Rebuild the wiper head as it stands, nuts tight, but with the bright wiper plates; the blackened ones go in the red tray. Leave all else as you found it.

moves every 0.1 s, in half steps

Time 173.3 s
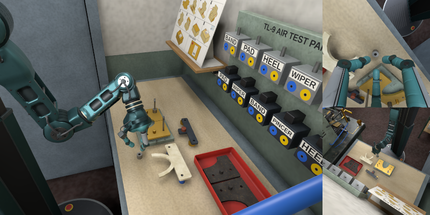C535 R480643397500600501446499584033t500475652i522513652m479512652e416613388

R497510487
R500504497497502500500
hold
R500498500500500500500
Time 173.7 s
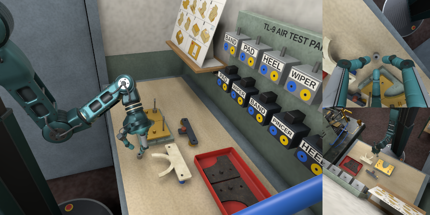C535 R480644396500600500447500585033t500475652i522513652m479512652e415613387

hold
hold
hold
R501514502
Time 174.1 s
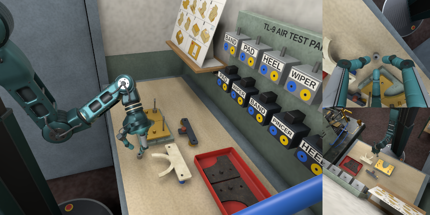C535 R480644396500600500447500585033t500475652i522513652m479512652e415613387

R500530503
R498540501
R500542500
R500536500
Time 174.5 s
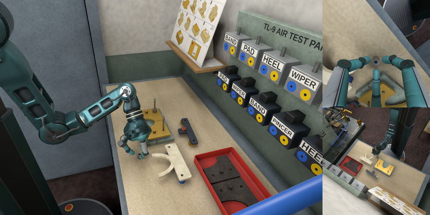C535 R480652396500600500447500585033t500475652i522513652m479512652e413613386

R500524500
R500512500
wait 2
R500500500
Rt500502500i498499500m502499500
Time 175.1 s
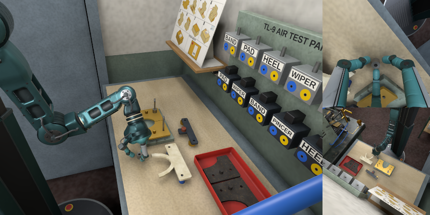C535 R480655396500600500447500585033t500475652i522513652m479512652e412614386

Rt500504500i494496500m504498500
Ri492495500
Rt500504500i496498500m504498500
Rt500504500i496498500m504498500
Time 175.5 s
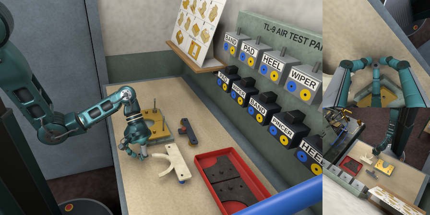C535 R480655396500600500447500585022t500480652i516509652m483510652e412614386

Rt500504500m504498500
Rt500501499i498499499m502499499
Rt500504498i494497497m505497497
R500496500i493496497m506497497
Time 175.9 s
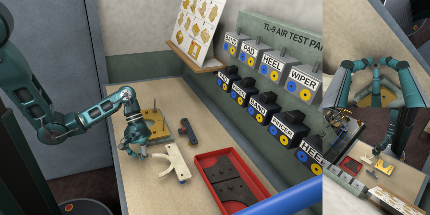C535 R480655396500600500447500585017t500482652i514508652m485509652e412614386

R501480502t500505498
R503464503500498500500
R508450509500490500500i494496497
R513446518500482500500
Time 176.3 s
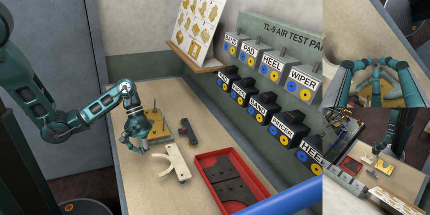C535 R481646397501600500443500582017t500482652i514508652m485508652e414613387

R520454525500476500500
R523466530500472500500t500506498i493495496m507496497
R526472533500466500500i492495495
R527472534500464500500
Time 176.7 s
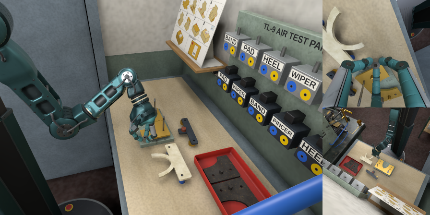C535 R486639404500600500426500567016t500482652i513508652m486508652e420612390

R530472535500464500500t500506497
R529472536500466500500i493495496m507495496
R529470536500466500500
R529470536500464500500
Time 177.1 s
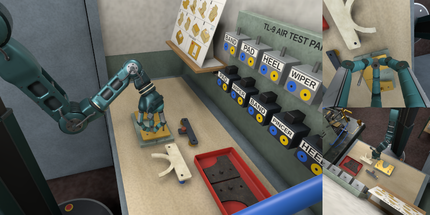C535 R493632412500600499411500545016t500482652i513508651m486508651e426609394

R529470536502464499500
R527472534502464499500
R527470534500464500500
R527470534500466500500
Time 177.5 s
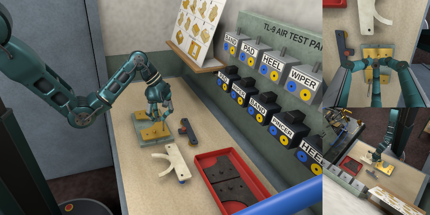C535 R499626420500600500402500519016t500482652i513508651m486508651e432606398

R525474531501470502500i493495496m506495496
R521478527503474500500i493495497m506495497
R516486521502478499500
R513496515502484499500i493495496m506495497
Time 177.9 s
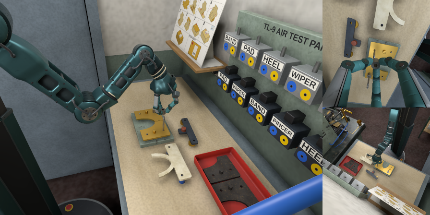C535 R503622426500600500400500500016t500482652i513508652m486508651e437603400

R508510509500490500500i493494496m506495497
R504520505i493494496m506495497
R500518503i493494496m506495496
Ri493494496m506495496
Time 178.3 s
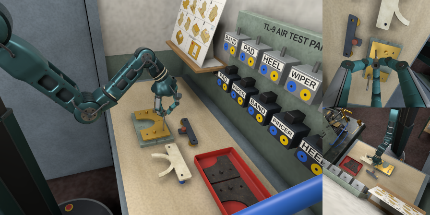C535 R504625427500600500400500497016t500482652i513508652m486508651e437603400

Ri493494496m506495497
Ri493494496m506495497
Ri493494496m506495497
Ri493494496m506494497
